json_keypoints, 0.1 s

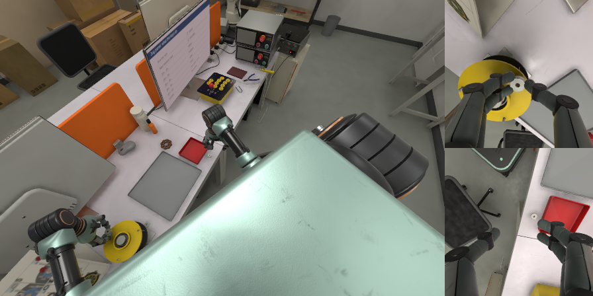R 440 -255 198, 0 0 -100, 75 66 0, 58, tips 0 -38 145, 12 37 146, -12 37 147. L 410 322 154, -3 0 -100, 94 -35 -3, 14, tips 0 17 145, 12 -14 146, -12 -16 146. Base. Camera 106 -39 886, 39 -30 -87, -60 -80 0
{"right": {"points": [439.8, -254.1, 318.1, 411.0, -280.5, 198.1, 469.1, -228.9, 198.0], "thumb": [0.0, -38.1, 145.3], "index": [11.5, 36.6, 146.5], "middle": [-11.5, 36.8, 146.9]}, "left": {"points": [413.9, 321.8, 273.6, 425.8, 316.1, 153.1, 393.6, 328.0, 154.2], "thumb": [0.0, 16.6, 144.5], "index": [11.5, -14.2, 146.4], "middle": [-11.5, -15.6, 146.4]}, "base": [0.0, 0.0, 0.000]}

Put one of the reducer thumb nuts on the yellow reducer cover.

{"right": {"points": [439.6, -254.0, 318.1, 410.6, -280.7, 198.2, 469.2, -228.7, 198.1], "thumb": [0.0, -38.0, 145.3], "index": [11.5, 37.3, 146.5], "middle": [-11.5, 37.1, 146.9]}, "left": {"points": [414.7, 323.4, 269.6, 419.9, 320.2, 149.4, 401.1, 327.2, 150.0], "thumb": [0.0, 9.0, 141.4], "index": [11.5, -9.1, 143.9], "middle": [-11.5, -8.8, 143.9]}, "base": [0.0, 0.1, 0.000]}
